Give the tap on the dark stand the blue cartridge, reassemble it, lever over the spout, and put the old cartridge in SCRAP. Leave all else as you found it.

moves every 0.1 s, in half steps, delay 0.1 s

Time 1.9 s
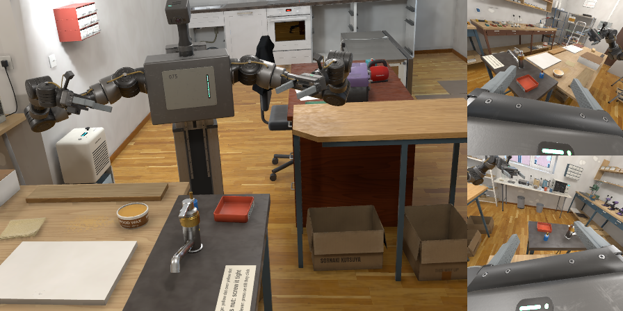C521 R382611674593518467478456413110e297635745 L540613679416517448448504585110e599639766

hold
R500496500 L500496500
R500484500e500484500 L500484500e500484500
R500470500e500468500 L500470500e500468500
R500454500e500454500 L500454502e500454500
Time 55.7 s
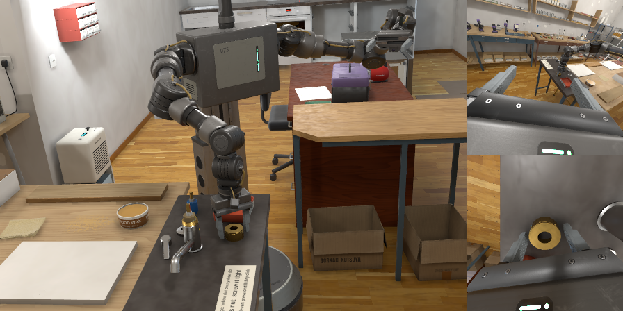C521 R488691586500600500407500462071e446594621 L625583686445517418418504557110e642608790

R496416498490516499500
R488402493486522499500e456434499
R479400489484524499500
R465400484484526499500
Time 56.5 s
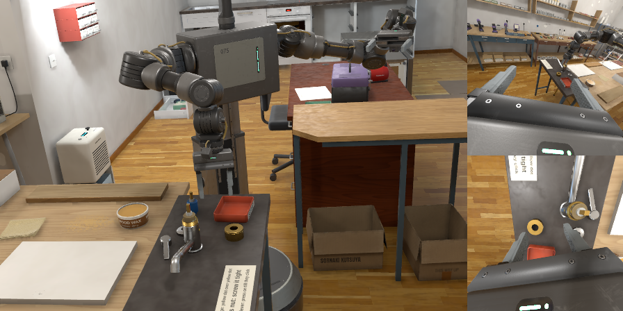C521 R476656581500598480400498491071e427571622 L625583686445517418418504557110e643609790

R416480469486522499500
R432504474488518499500
R451524481490516499500
R473540490492512500500
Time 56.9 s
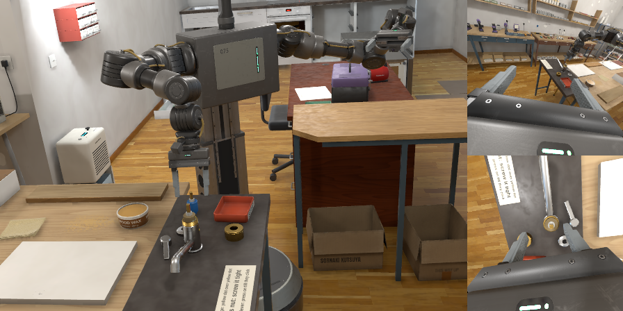C521 R460654575498596471400500506071e413570625 L624583686445517418418504557110e643609790

R488546495494508500500
R498540498
R498530500498502500500
R500516502
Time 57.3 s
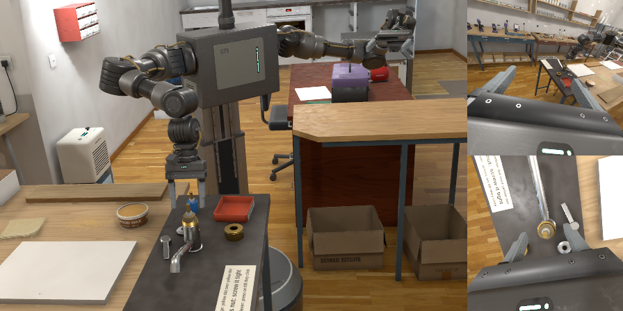C521 R458662574496595468401500511071e411575625 L625583686445517418418504557110e643609790

hold
R500500500
hold
R500500500500500500460
R500500500500500500460
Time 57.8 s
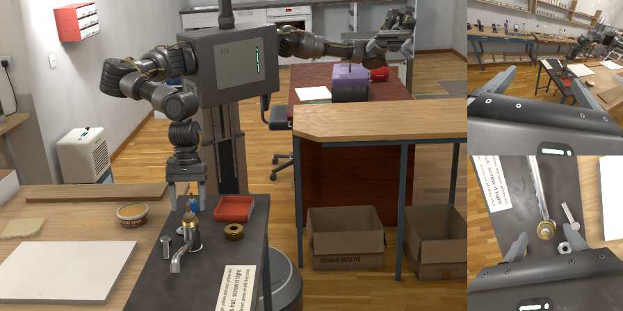C521 R458664574496595468401500511071e411576625 L625583686445517418418504557110e643609790

R500500500500500500460
R500498500500500500460
R500498500500500500460
R500500500500500500472
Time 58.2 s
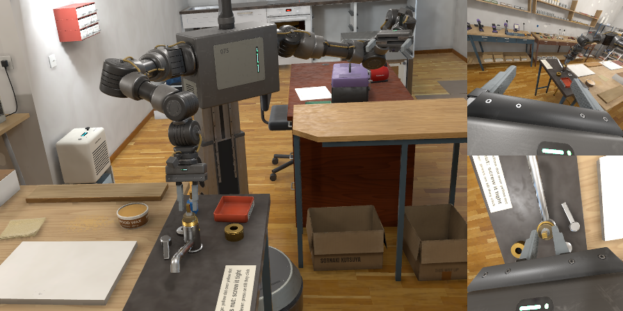C521 R458664574496595468401500511021e411576625 L625583686445517418418504557110e643609790

hold
hold
R500498500
R500488500
R500476500
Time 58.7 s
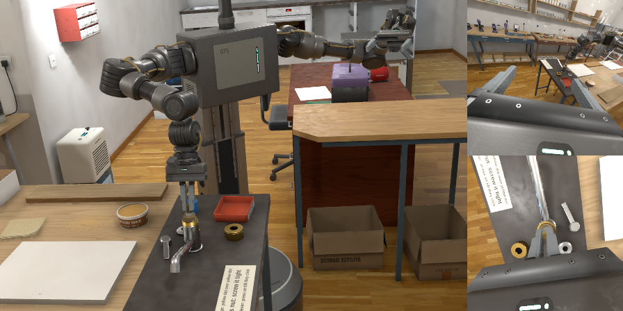C521 R458664574496595468401500511008e411576625 L625583686445517418418504557110e643609790

R500462500
R500452502
R502442508496498500500
R509432515498492500500
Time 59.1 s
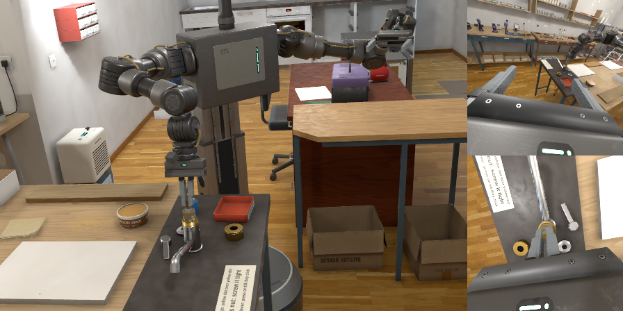C521 R457659574496595469401500511008e411574625 L625583686445517418418504557110e643609790

R522448535500486500500
R533478554500482500500
R547518571500478502500
R555530583502474500500
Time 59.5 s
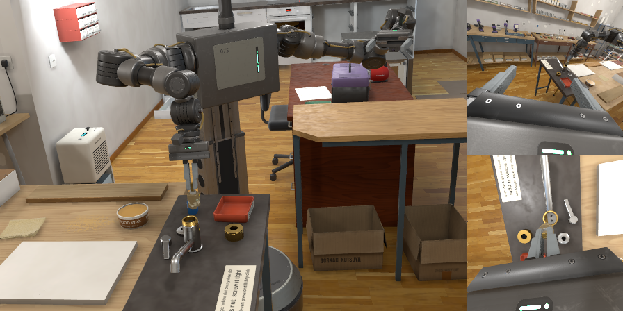C521 R462650582500594467400500501008e409569626 L625583686445517418418504557110e643609790

R560534592502470500500
R560528594502470500500e522504493
R560528594500470500500e535502490
R558530593500470500500
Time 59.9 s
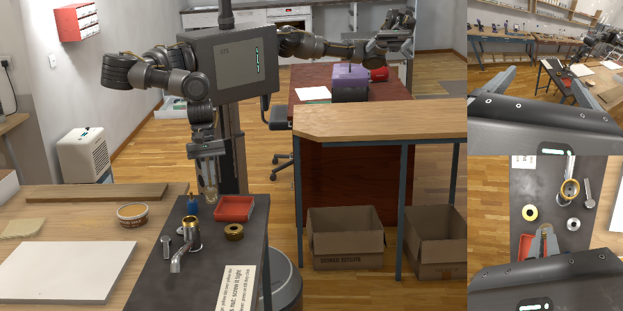C521 R474657600506595468402500481008e413571625 L625583686445517418418504557110e643609790

R558538591502470500500
R554548587502470500500
R542556567502472500500
R529562546500478500500
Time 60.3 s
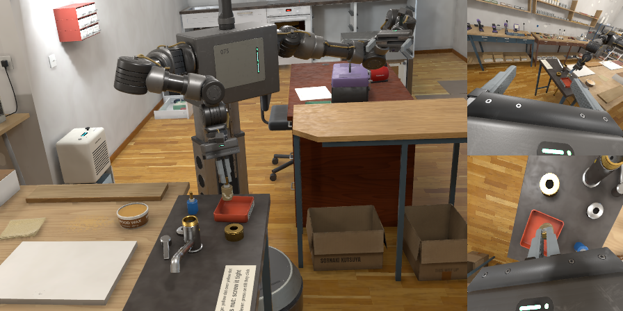C521 R486665618512595470408500460008e423574622 L625583686445517418418504557110e643609790

R515562523500486500500
R505558510
R500542500
R498528500
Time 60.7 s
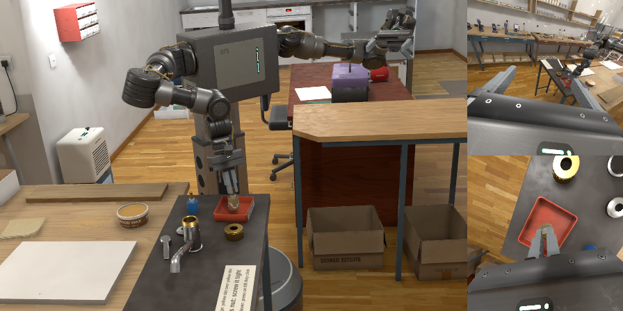C521 R488677623515595472412499453008e428584621 L625583686445517418418504557110e643609790

R500512500
hold
R500500500
hold
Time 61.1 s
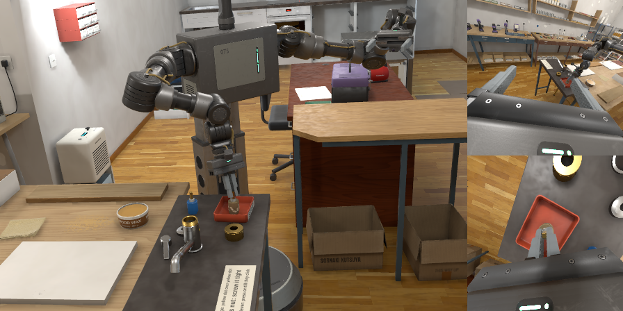C521 R488680623515595471412500453008e428587621 L625583686445517418418504557110e643609790

R500500500500500500524
R500500500
hold
hold
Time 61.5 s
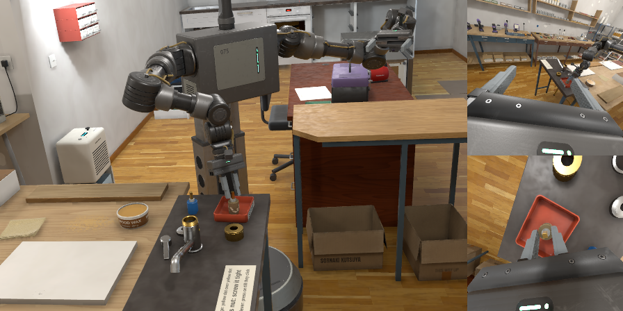C521 R488680623515595471412500453031e428587621 L625583686445517418418504557110e643609790

R500496500
R500476500e500478500
R498454500e496460504
R486440503e480450503
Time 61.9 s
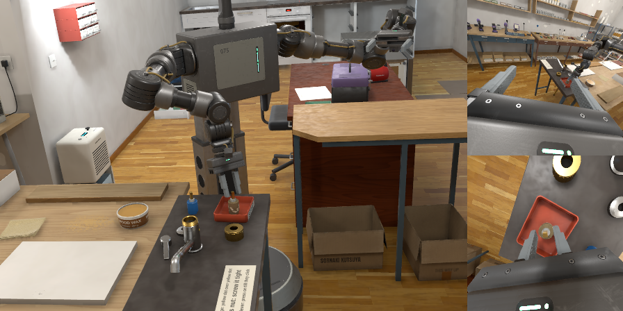C521 R488677623515595472412500453032e428586621 L625583686445517418418504557110e643609790

R468440508502502500500
R440446510
R409468518502502500500
R391482521502502502500
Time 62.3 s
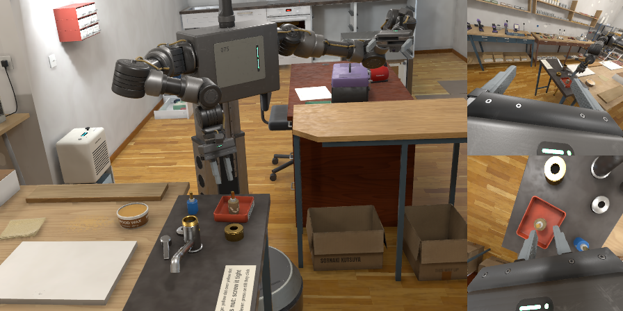C521 R480666624515595472412500453032e420577622 L625584686445517418418504557110e642608791

R389498523502504502500
R403516520
R423528515
R448536509502502502500
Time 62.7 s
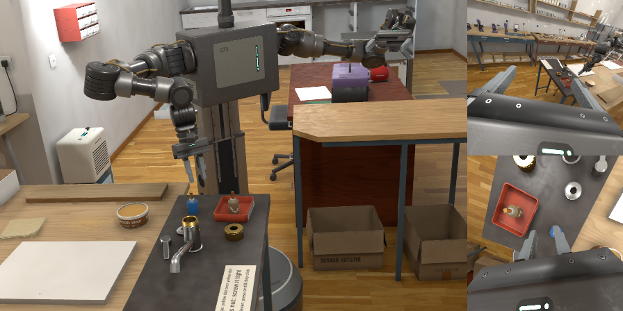C521 R459666628514595473411500455032e398578630 L624583686445517418418504557110e642608791

R472538506
R490526503
hold
hold
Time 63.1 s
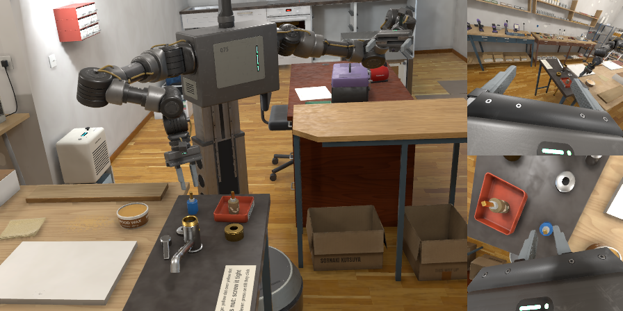C521 R454673629513595473410500456032e390583633 L625583686445517418418504557110e642608791

hold
R502520500500494498500
R502540500498488498500
R500546500498488500500
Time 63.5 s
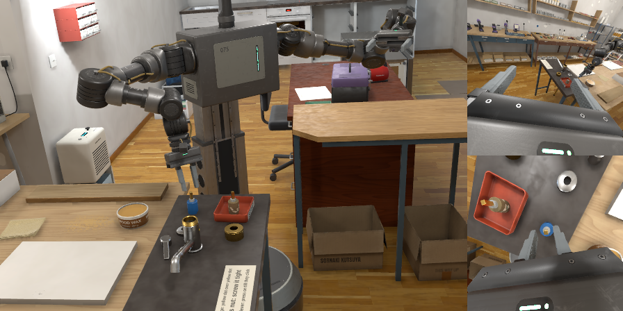C521 R454675629514595474411500454032e390584634 L625583686445517418418504557110e642608791

R500534500
R500518500
R500506502
hold
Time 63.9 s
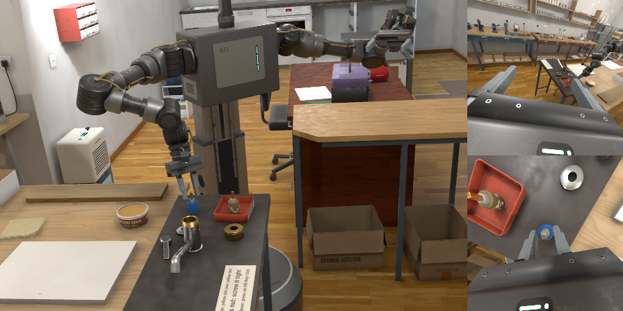C521 R454681629515595473413500450032e389589634 L625583686445517418418504557110e642608791

hold
R500500500502500500468
hold
R500500500500500500500
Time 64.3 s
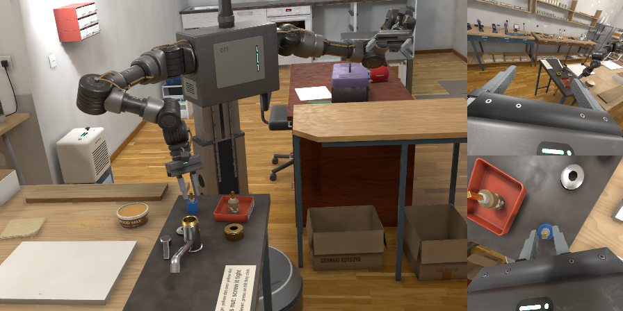C521 R454681630515595474413500450022e389589634 L625583686445517418418504557110e642608791

hold
hold
hold
R500496500
R500478498500502500500
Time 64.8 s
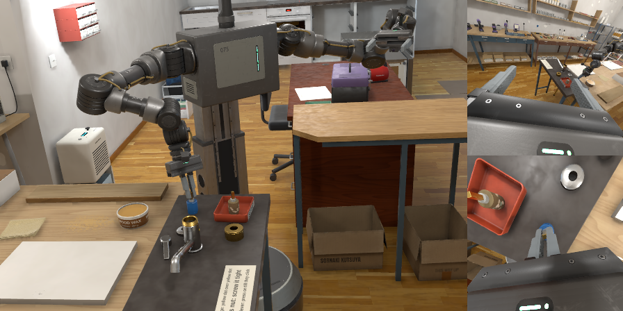C521 R454681630515595474413500450008e389589634 L625583686445517418418504557110e642608791

R500456492500506500500
R502436472500516500500
R503426448500524500500
R505430420500528500500e516448493
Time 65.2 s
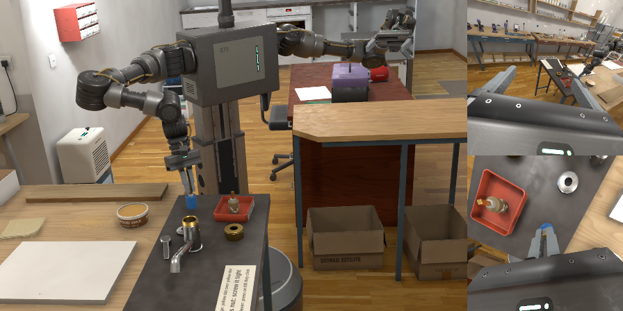C521 R454674627514595473411500454008e389585634 L625583686445517418418504557110e642608791

R506440403500530500500e521456491
R507448395500532500500
R505452395498532500500
R505454393498530502500e541458483
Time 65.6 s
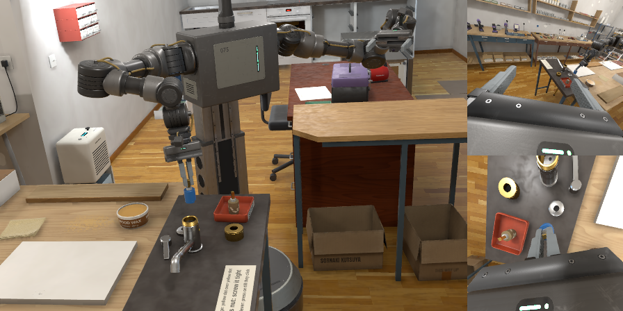C521 R455661609508595471403501474008e392576633 L625583686445517418418504557110e642608791

R505456395498530502500e551458481
R508460397498530500500e553468481
R506470405500528500500e553484481
R505488418500524500500e547494483
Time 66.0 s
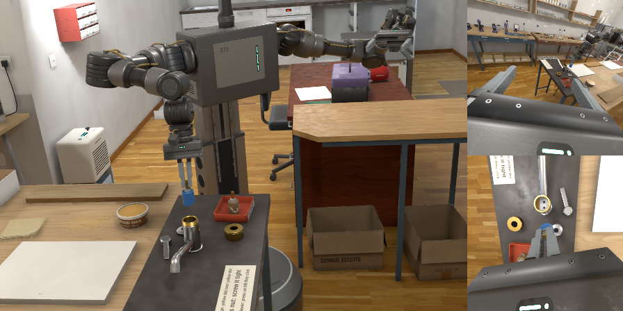C521 R457652588502595470400500495008e402569629 L625583686445517418418504557110e642608791

R502506436498518500500e545504483
R502524462498514500500
R499528482498510500500
R500522494
